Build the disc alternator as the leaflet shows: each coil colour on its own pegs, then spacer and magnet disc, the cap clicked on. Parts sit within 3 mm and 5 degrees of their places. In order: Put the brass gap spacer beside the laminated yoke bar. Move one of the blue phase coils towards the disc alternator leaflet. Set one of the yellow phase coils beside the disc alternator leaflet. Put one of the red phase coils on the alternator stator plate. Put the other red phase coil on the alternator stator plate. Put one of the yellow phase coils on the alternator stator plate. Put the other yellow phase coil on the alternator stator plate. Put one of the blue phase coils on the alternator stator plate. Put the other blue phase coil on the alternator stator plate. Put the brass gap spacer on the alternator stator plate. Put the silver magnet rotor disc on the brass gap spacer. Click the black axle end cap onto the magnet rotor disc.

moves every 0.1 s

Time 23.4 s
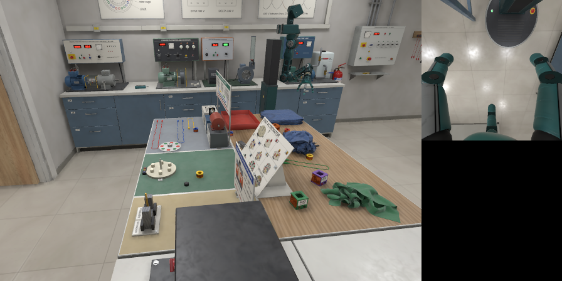C526 R738656856500600500540500592148t500416653i573542653m427542653e698629906

B505500493
B509500486
B512500479
B517500473
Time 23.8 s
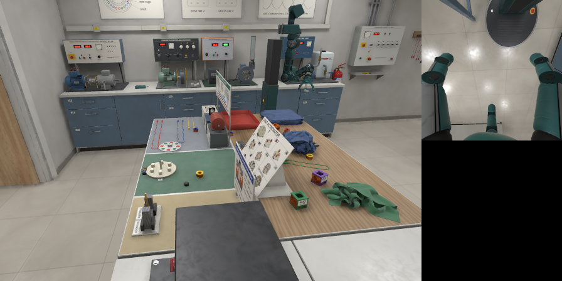C526 R740656854500600500544500590148t500416653i573542653m427542653e701629906

B521499467
B525499461
B528499456
R500500499 B532499452
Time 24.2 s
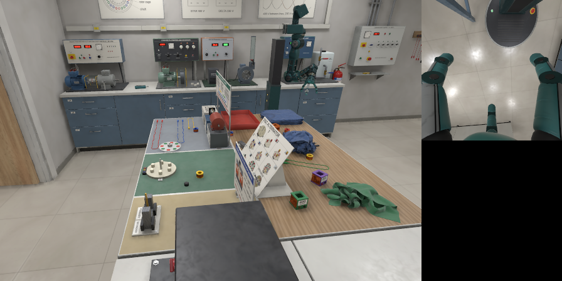C526 R745656849500600500554500584148t500416653i573542653m427542653e712629905

B535498446
B539498440
B542497437
B545497433
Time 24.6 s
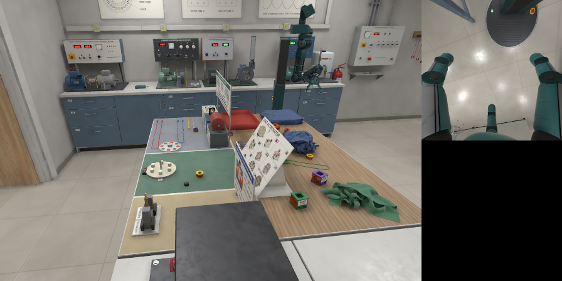C526 R752656839500600500568500573148t500416653i573542653m427542653e728629901

B547497429
B549496426
B552496422
B554496420
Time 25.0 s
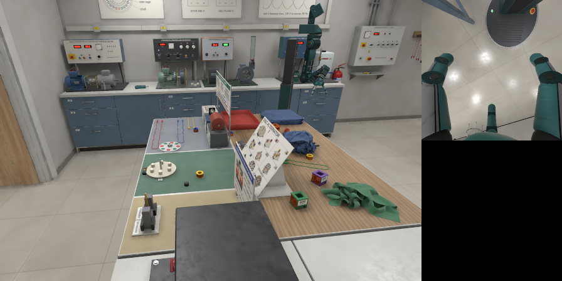C526 R758655826500600500582500557148t500416653i573542653m427542653e748629891

B555496418
B556495415
B558495413
B559495413
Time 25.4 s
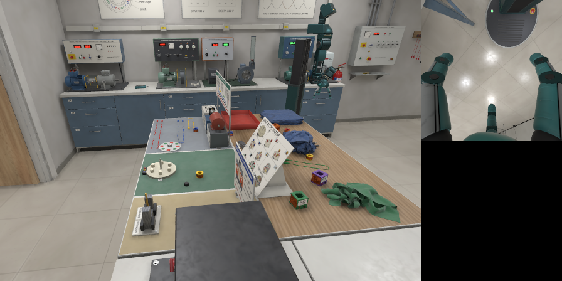C526 R761655810500600500594500534148t500416653i573542653m427542653e768629876

B559495412
B558495412
B559494411
B559495412
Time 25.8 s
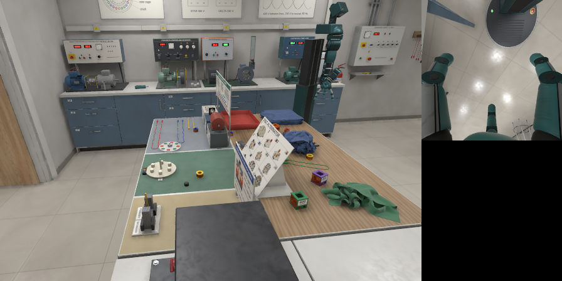C526 R760656793500600500600500509148t500416653i573542653m427542653e784629855

B558495415
B557495416
B556495415
B555495419
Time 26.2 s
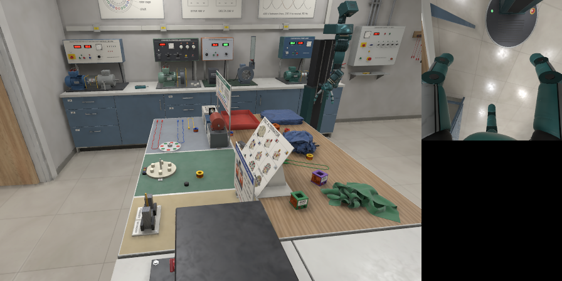C526 R755656777500600500599500484148t500416653i573542653m427542653e793629831

B553495421
B550495425
B548496429
B546496434
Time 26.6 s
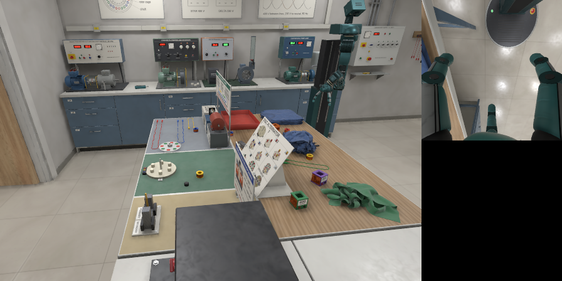C526 R748656764500600500593500463148t500416653i573542653m427542653e797629808

B543496438
B540497442
B537497448
B533497452
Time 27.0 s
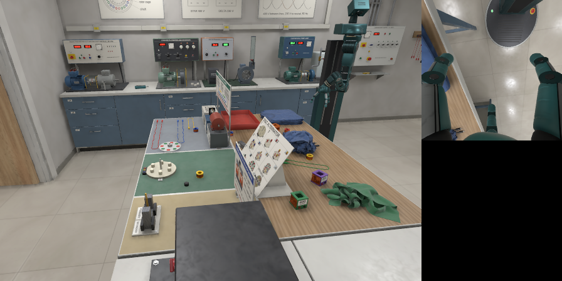C526 R739656756500600500585500447148t500416653i573542653m427542653e796629790

B530498458
R500500501 B526498466
B523498471
B519499476
